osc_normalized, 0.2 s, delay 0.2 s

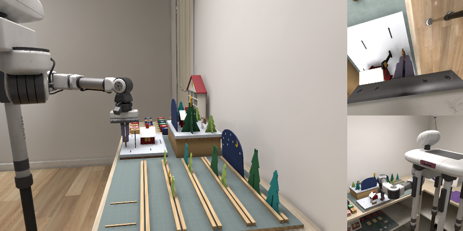R 502 222 63, 0 -1 -100, -100 1 0, 2. Base. Camera 571 -772 334, 13 98 -17, 99 -14 -1

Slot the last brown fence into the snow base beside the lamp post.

[0.002, -0.001, -0.018, 0.000, 0.000, 0.000, 0.99, 0.000, 0.000, 0.000]
